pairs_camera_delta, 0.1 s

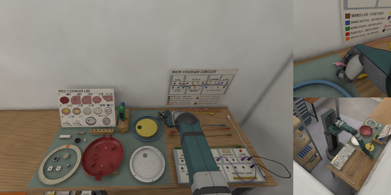R 120 151 1162, -53 24 81, 65 -50 57, 1, tips 17 34 106, 19 56 108, 6 44 69. Base. Camera 883, 0 -75 -66

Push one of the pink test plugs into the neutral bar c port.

position x=+0 y=+1 z=+2 rotation rx=+0.3 ry=+0.1 rz=-0.1 grip=-1 thumb thumb_x=+0 thumb_y=+2 thumb_z=-1 index index_x=+0 index_y=-2 index_z=-1 middle middle_x=+0 middle_y=+0 middle_z=+1 | base forward=+0 left=+0 turn_left=+0.0
